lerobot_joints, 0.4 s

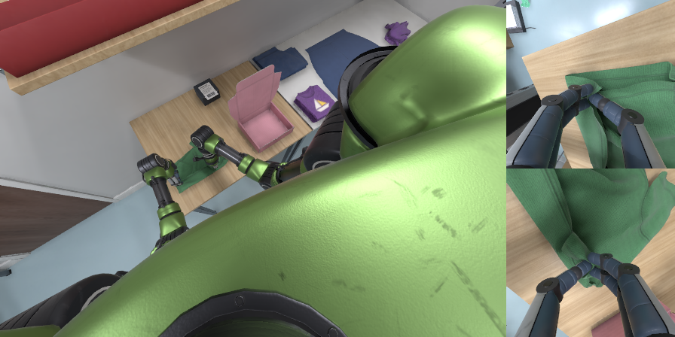R joints -24 7 88 18 -111 46, 465 -43 859, 26 -7 -96, 91 -31 27, 0, tips 0 -7 146, 12 4 147, -12 4 147. L joints -5 6 84 7 -73 167, 475 177 831, -37 7 -93, 88 -29 -38, 0, tips 0 6 145, 12 -4 147, -12 -6 147. Torso joints 732. Base. Camera 76 -29 1709, 26 -18 -95, -56 -83 0
{"right_j1.pos": -23.7, "right_j2.pos": 6.7, "right_j3.pos": 87.5, "right_j4.pos": 18.1, "right_j5.pos": -111.2, "right_j6.pos": 45.7, "right_grip.pos": 0, "right_thumb_x.pos": 0.0, "right_thumb_y.pos": -7.3, "right_thumb_z.pos": 145.8, "right_index_x.pos": 11.5, "right_index_y.pos": 4.3, "right_index_z.pos": 147.3, "right_middle_x.pos": -11.5, "right_middle_y.pos": 4.0, "right_middle_z.pos": 147.0, "left_j1.pos": -5.3, "left_j2.pos": 5.6, "left_j3.pos": 84.0, "left_j4.pos": 6.8, "left_j5.pos": -72.6, "left_j6.pos": 167.4, "left_grip.pos": 0, "left_thumb_x.pos": 0.0, "left_thumb_y.pos": 5.9, "left_thumb_z.pos": 145.4, "left_index_x.pos": 11.5, "left_index_y.pos": -4.5, "left_index_z.pos": 147.4, "left_middle_x.pos": -11.5, "left_middle_y.pos": -5.6, "left_middle_z.pos": 146.7, "t1.pos": 732.3, "forward.pos": 0.0, "left.pos": 0.0, "turn_left.pos": 0.0}

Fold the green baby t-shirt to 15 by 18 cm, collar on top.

{"right_j1.pos": -21.7, "right_j2.pos": 12.7, "right_j3.pos": 76.6, "right_j4.pos": 18.1, "right_j5.pos": -111.7, "right_j6.pos": 40.3, "right_grip.pos": 0, "right_thumb_x.pos": 0.0, "right_thumb_y.pos": 19.5, "right_thumb_z.pos": 130.2, "right_index_x.pos": 11.5, "right_index_y.pos": -17.4, "right_index_z.pos": 135.4, "right_middle_x.pos": -11.5, "right_middle_y.pos": -16.5, "right_middle_z.pos": 136.2, "left_j1.pos": -5.3, "left_j2.pos": 5.5, "left_j3.pos": 84.1, "left_j4.pos": 6.8, "left_j5.pos": -72.7, "left_j6.pos": 167.4, "left_grip.pos": 0, "left_thumb_x.pos": 0.0, "left_thumb_y.pos": -19.8, "left_thumb_z.pos": 130.0, "left_index_x.pos": 11.5, "left_index_y.pos": 17.4, "left_index_z.pos": 135.8, "left_middle_x.pos": -11.5, "left_middle_y.pos": 13.9, "left_middle_z.pos": 136.1, "t1.pos": 732.3, "forward.pos": 0.0, "left.pos": 0.0, "turn_left.pos": 0.0}
